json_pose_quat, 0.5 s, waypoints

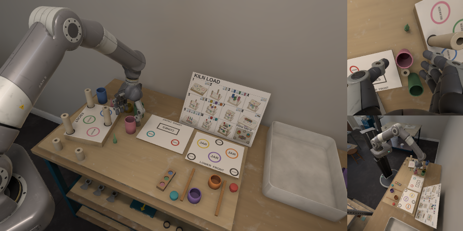R 618 260 959, -15 -3 -99, -17 99 0, 85, tips 0 -55 176, 30 53 178, 0 53 178, -30 53 178. Base. Camera 174 -448 1711, 54 50 -67, 73 -68 8
{"arm": {"position": [0.618, 0.260, 0.959], "rotation": [0.078, 0.086, -0.993, 0.007], "gripper": 0.085, "thumb": [0.000, -0.055, 0.176], "index": [0.030, 0.053, 0.178], "middle": [0.000, 0.053, 0.178], "ring": [-0.030, 0.053, 0.178]}, "base": [0.000, 0.000, 0.000]}

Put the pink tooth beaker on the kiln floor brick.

{"arm": {"position": [0.617, 0.259, 0.947], "rotation": [0.077, 0.086, -0.993, 0.007], "gripper": 0.068, "thumb": [0.000, -0.045, 0.176], "index": [0.030, 0.042, 0.178], "middle": [0.000, 0.043, 0.178], "ring": [-0.030, 0.043, 0.178]}}
